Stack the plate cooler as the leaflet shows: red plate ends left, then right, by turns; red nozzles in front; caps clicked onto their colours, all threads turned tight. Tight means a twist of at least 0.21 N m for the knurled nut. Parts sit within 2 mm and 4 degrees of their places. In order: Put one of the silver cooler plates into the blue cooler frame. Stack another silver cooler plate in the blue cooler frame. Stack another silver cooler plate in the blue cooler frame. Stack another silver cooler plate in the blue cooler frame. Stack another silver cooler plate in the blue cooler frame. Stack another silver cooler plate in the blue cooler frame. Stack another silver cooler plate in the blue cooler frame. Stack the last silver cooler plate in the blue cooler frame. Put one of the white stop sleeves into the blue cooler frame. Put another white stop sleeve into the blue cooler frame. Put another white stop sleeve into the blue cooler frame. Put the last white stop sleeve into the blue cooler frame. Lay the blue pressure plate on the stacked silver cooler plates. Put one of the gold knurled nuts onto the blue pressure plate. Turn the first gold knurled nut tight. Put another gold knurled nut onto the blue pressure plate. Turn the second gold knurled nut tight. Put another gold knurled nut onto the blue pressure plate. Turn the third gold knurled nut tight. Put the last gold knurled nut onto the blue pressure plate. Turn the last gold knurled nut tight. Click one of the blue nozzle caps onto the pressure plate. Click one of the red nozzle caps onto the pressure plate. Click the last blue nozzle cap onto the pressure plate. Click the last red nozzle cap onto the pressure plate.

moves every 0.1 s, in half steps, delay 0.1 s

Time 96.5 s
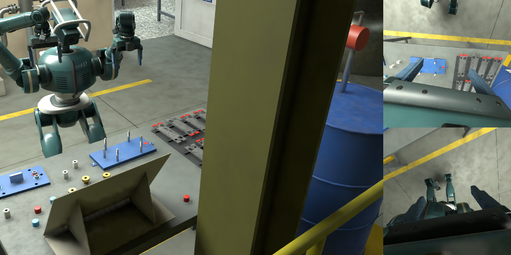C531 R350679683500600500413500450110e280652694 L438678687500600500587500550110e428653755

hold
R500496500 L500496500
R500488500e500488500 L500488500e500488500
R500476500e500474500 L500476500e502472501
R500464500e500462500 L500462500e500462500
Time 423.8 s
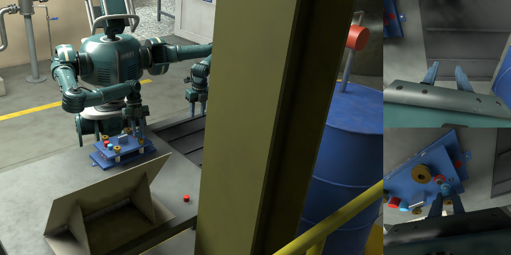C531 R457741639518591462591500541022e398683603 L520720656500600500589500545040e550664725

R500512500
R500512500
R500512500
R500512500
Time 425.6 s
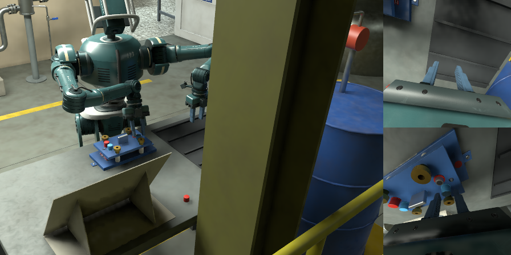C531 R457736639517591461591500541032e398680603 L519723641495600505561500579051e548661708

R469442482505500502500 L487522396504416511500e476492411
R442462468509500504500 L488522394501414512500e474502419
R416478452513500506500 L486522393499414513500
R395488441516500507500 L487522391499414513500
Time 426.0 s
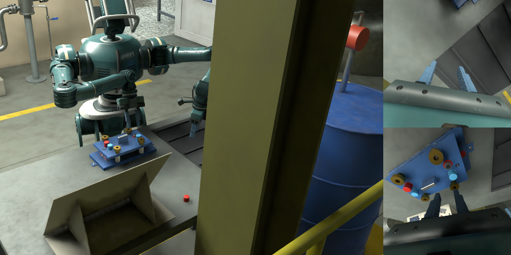C531 R445726632515593467591500541032e381675598 L516728618483599501501500600051e543660690

R384492436518500508500e331498496 L487522390496414514500
R381492437518500510500 L488522388493414512500
R381490437518500510500 L490522389492414509500
R382490435519500511500 L492524389490414509500
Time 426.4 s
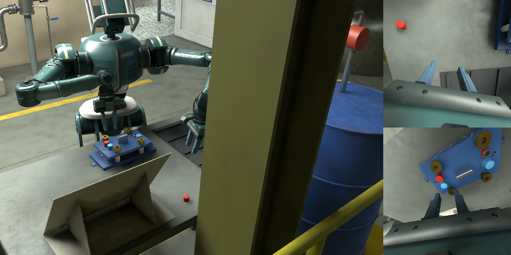C531 R423724620510597479591500542032e344675601 L513733597478597487447499585051e535664675

R383490433520500509500 L494522388488414508500
R384490436518500510500 L496520389487414505500
R392490442516500509500 L498520390486414502500
R409492449514500508500 L498520396484418502500
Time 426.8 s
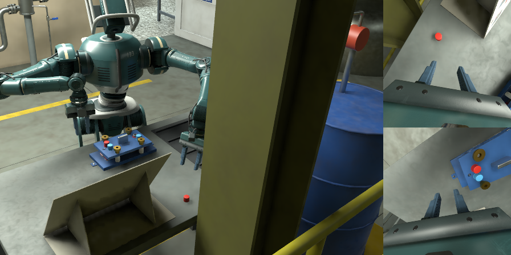C531 R395722604503600494591499542032e318675616 L511738569490594466404500527051e522669661

R435494463510500507500 L499518412487432501500
R459496478507500505500 L502516431490448498500
R481498489 L502514460493468497500
L502514481495484498500
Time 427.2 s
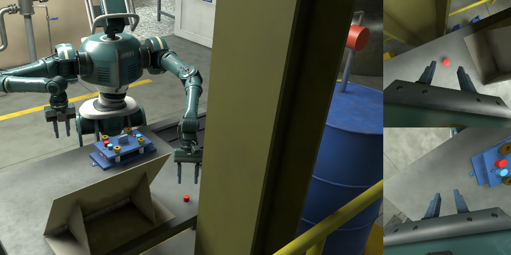C531 R385721598500600500591500542032e313675621 L511742555505591459401500487051e507675651

L503512493
L503510497
L500506500500500500500
hold
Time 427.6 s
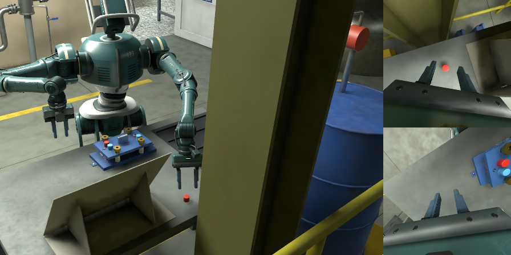C531 R385721598500600500591500542032e313675621 L511744554506591458401500485051e505677650

hold
hold
hold
L500506500500500500488
L499514502
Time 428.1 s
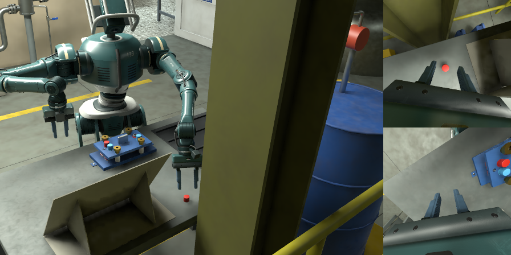C531 R385721598500600500591500542032e313675621 L511744554506591458401500485046e505677650

L498526504
L498532504
L499532502
L499528502
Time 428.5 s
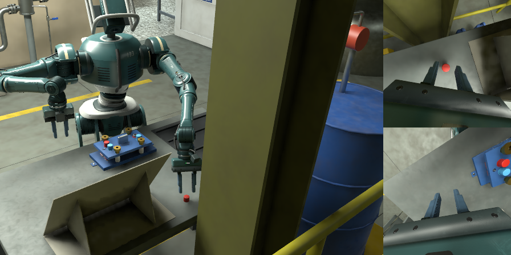C531 R385721598500600500591500542032e313675621 L511752555506591458401500485039e504681650

L500530500
L500532500
L498526499
L498516499
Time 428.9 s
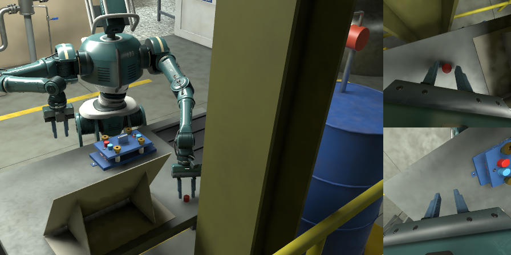C531 R385721598500600500591500542032e313675621 L510757554506591458401500485039e502686650

hold
hold
hold
L502500501501500498471
hold
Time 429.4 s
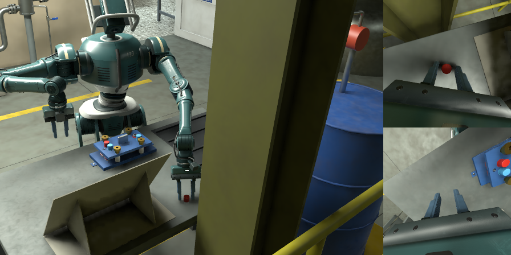C531 R385721598500600500591500542032e313675621 L511758555506591458401500485039e501687649

hold
hold
hold
hold
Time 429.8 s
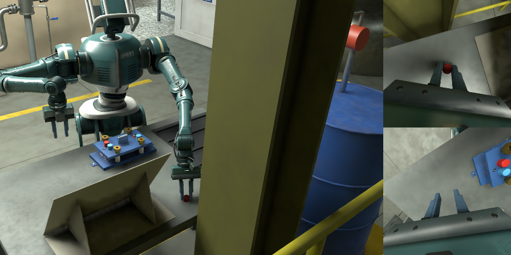C531 R385721598500600500591500542032e313675621 L511758555507591458401501485022e501687649

L500492500
L500478500
L498458504500504500500
L494438508500508500500
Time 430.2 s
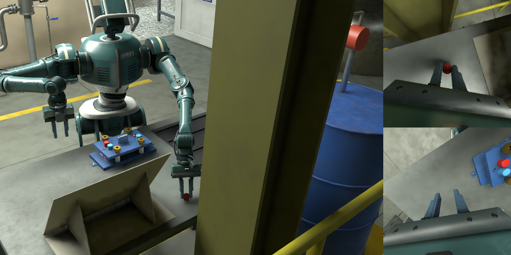C531 R385721598500600500591500542032e313675621 L510753555507591458401501486022e504682650

L481440524501520503500
L464458547501538503500e564432534
L446474573502556501500e570438548
L430482596502572501500
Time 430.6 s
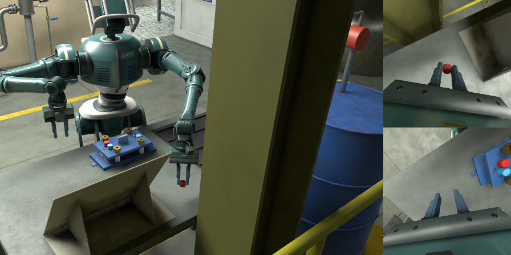C531 R385721598500600500591500542032e313676621 L503743565495591458401501513022e518668658

L419480609501584503500
Re497492503 L417480614503588503500
L417480614504588502500
L418480617502588501500
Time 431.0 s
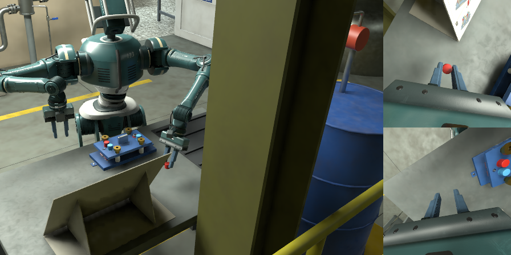C531 R385721598500600500591500542032e313675621 L486739589471591470428500569022e531664671

L420480618502590501500
L421480620504590502500e518502523
L424480619504588502500e510498513
L423480621501590503500e501496503
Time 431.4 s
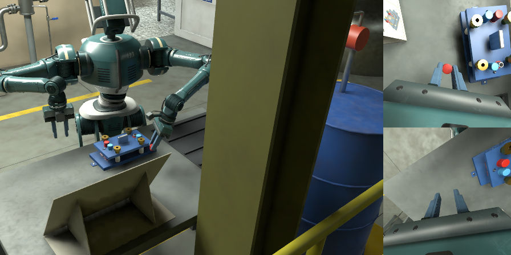C531 R385721598500600500591500542032e313675621 L469734615459591494486500599022e535664676

L426480618501588503500
L433480613502584501500
L443486595504572502500
L457494573504554502500
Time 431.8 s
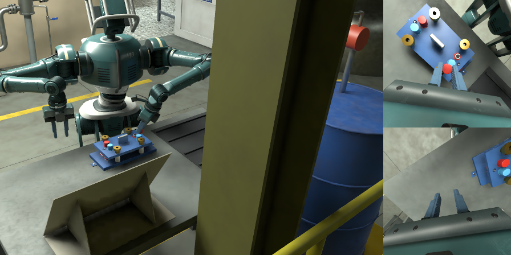C531 R385721598500600500591500542032e313675621 L453730641464591521549500587022e533664673

L473500547502536501500
L486508522500518500500
L494512508
L499510502
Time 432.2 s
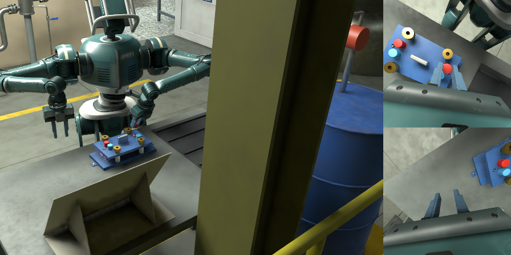C531 R385721598500600500591500542032e313675621 L451731646467591525559499580022e531665671

hold
hold
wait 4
L500506500
L498514499
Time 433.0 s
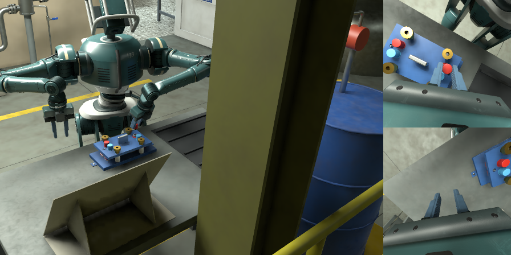C531 R385721598500600500591500542032e313675621 L451732645466591525559500580022e531665671

L498524499e496506494
L498530499e498512495
L501528498e496514494
L501524498499500502500e497508497
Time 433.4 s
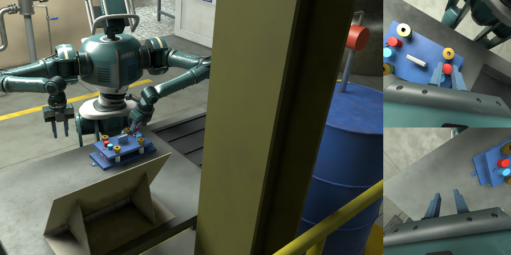C531 R385721598500600500591500542032e313675621 L450738645466591525559499580022e531668669

L500518500e500508500
Re499496502 L500516500
L500512500
L500512500
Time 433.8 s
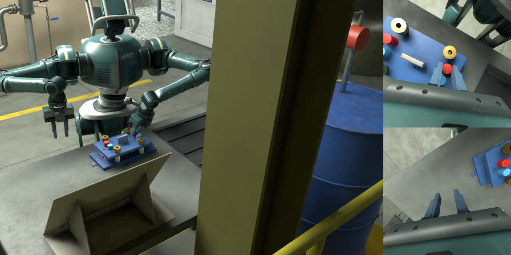C531 R385721598500600499591500542032e313674621 L450741645466590525559500580022e531669669

L500512500
L500510500
L500512500
hold
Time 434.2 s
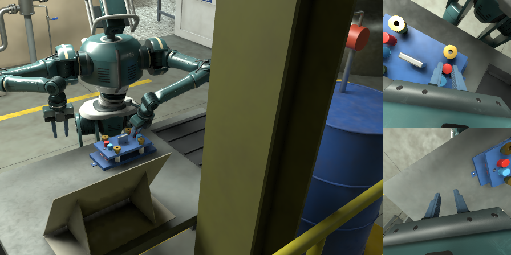C531 R385721598500600499591500542032e313674621 L450742645465590525559500580022e531670669

hold
L500508500
L500504500
L500500500
L500496500
hold
hold
L500500500
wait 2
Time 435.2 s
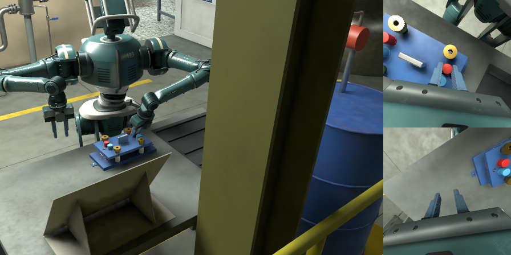C531 R385721598500600499591500542032e313674621 L450742645466591525559500580022e531670669

hold
L500500500500500500510
L500500500500500500509
hold
hold
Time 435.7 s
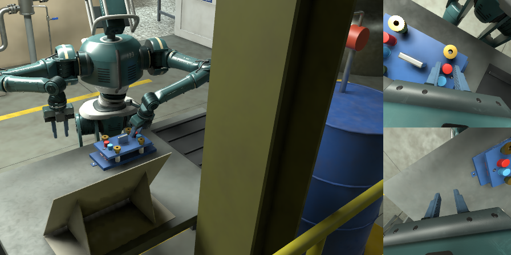C531 R385721598500600500591500542032e313674621 L450742645466591525559501580031e531670669

L500494500
L500478500
L502458501501500498500
L509440500
L524438504497500497500
